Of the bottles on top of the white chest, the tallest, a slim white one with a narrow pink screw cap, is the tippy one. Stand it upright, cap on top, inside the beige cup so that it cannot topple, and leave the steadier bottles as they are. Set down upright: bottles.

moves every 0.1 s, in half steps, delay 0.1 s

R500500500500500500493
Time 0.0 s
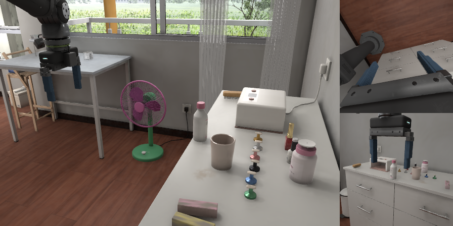C521 R421565456500600500534500594110

R511500501
R528500505500500500486
R556500509
R584502514500500500481
R607502518
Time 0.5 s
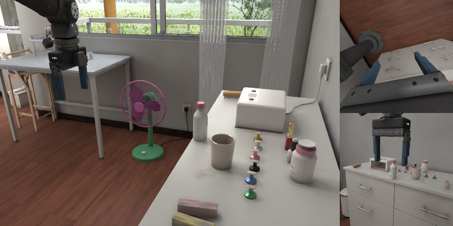C521 R432565457500600500534500594088

R609502518500500500493
R615502518
R612502518500500500493
R616502520
R615502518500500497493
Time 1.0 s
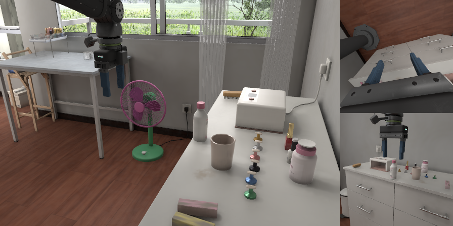C521 R462565462499600500534501594074

R612502518
R612504518
R614504520
R612504518
R615506518
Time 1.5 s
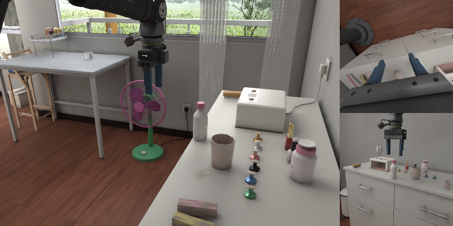C521 R492566467500600500534500594067

R615508518
R614510520
R609510518
R593510514
R562508509
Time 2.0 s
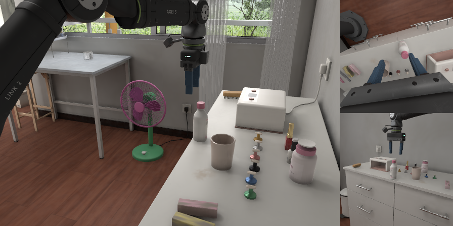C521 R520568471500600500534500594067

R535506506
hold
R503500500
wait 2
R498504504
R495512510
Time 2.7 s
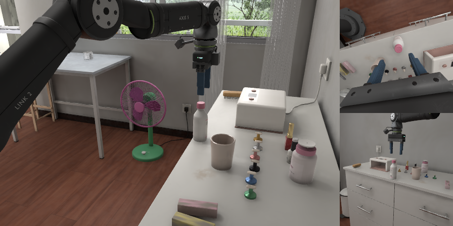C521 R525569472500600500534500594067

R492530515
R492546515
R495554512
R497548505
R499540501
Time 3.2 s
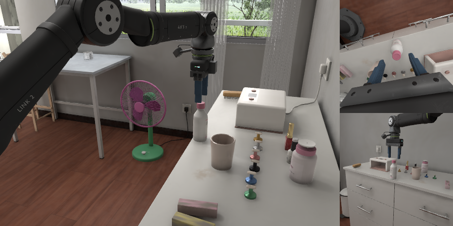C521 R524577475500600500534500594067

R500524500
R501514501
R500504500
hold
R500498500500500500460
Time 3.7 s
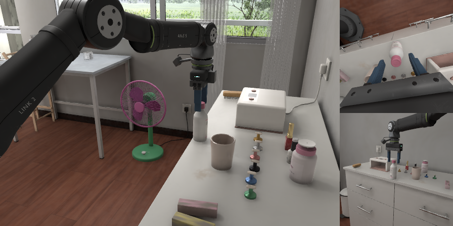C521 R523584476500600500534500594067

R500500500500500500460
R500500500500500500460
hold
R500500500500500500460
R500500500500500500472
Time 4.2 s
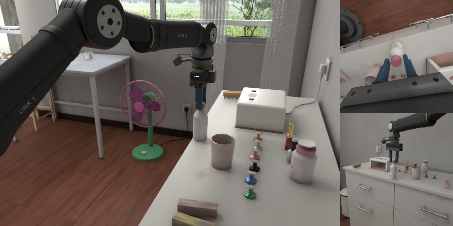C521 R523584476500600500534500594028

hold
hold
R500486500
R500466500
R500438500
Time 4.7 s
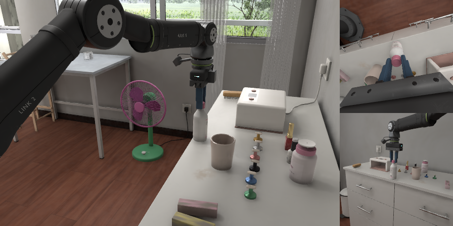C521 R523582476500600500534500594027

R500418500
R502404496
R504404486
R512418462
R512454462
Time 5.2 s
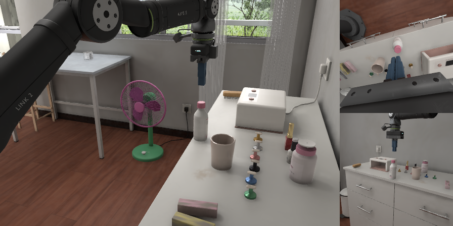C521 R524562474501600500534500594000

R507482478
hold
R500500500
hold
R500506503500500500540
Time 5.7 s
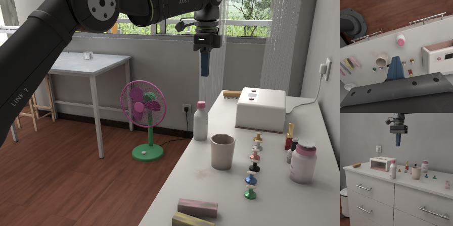C521 R525556469500600500534500594000

R498520510500500500540
R496538520500500500540
R493558528500500500540
R494560529500500500540
R496548522500500500535
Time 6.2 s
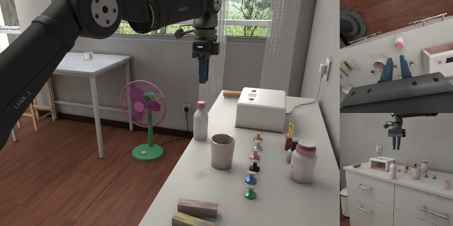C521 R525563473500600500534500594032

R499528514
R498512507
hold
hold
hold
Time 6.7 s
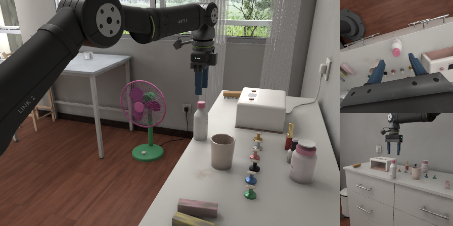C521 R524570476500600500534500594067

R500516500
R500534500
R500554500
R500558500
R500552500
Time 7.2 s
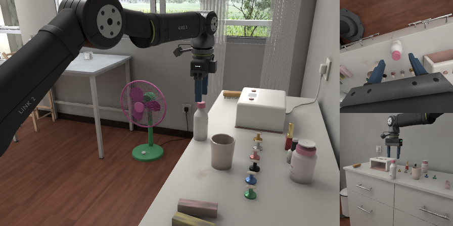C521 R524578477500600500534500594067

R500532500
R500514500
hold
hold
R500500500500500500460
R500500500500500500460
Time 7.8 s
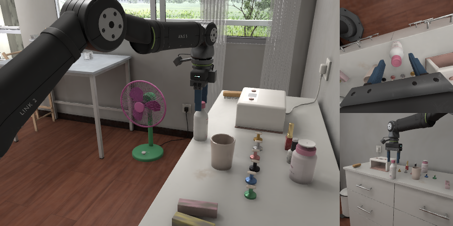C521 R524584476500600500534500594067

R500500500500500500460
R500500500500500500460
R500500500500500500460
R500500500500500500473
hold
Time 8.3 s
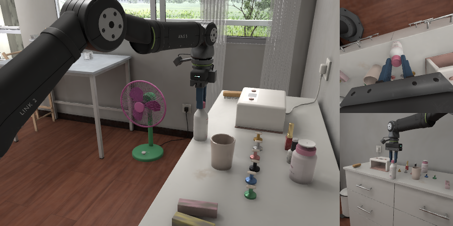C521 R524584476500600500534500594027

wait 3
R500486500
R500466500
R500438500
R501416499
R503402495
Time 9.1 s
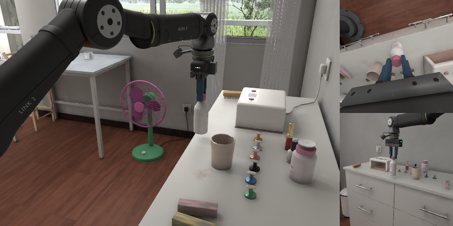C521 R524572476500600500534500594027

R505402485
R509416462
R517438437
R524464415
R527486407
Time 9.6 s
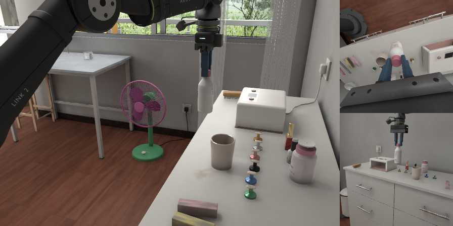C521 R527554467500600500534500594027

R529498397
R529504400
R525514408
R522524416
R517526437
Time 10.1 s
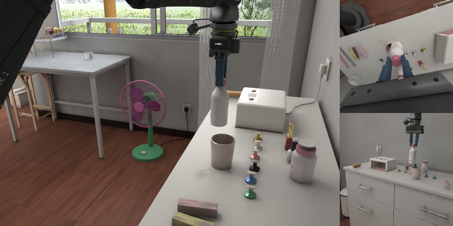C521 R534555441500600500534500594027

R511520464
R505512482
hold
hold
hold
